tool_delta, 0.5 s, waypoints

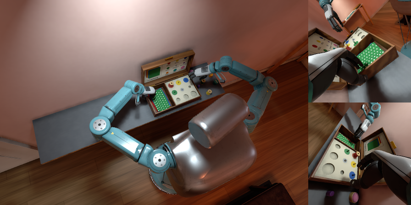R 365 979 587, 0 99 15, -100 0 1, 46, tips 15 16 124, 21 77 126, 4 77 126. L 59 1058 474, 0 100 0, -91 0 -42, 31, tips 15 -24 124, 21 -69 125, 4 -70 125. Base. Camera 1136, 8 92 38, 100 -9 0

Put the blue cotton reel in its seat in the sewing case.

R495493501500500497499t500500500i500500500m500500500 L500500512500500500501t500500500i500500500m500500500
